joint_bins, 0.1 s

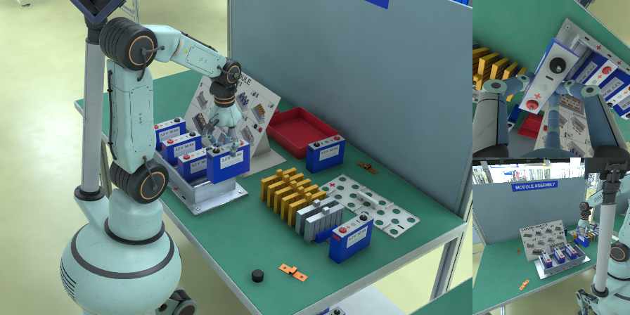R joints -12 -15 131 -3 54 -77, 267 56 205, 1 0 -100, -1 100 0, 26, tips 0 -37 146, 8 11 141, -8 11 142. Torso joints 206. Base. Camera -502 -1191 1153, 45 70 -56, 84 -54 0

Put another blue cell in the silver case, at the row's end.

112 130 130 124 125 147 20 128 128 128 128 128 128 128 128 128 128 128 128 128
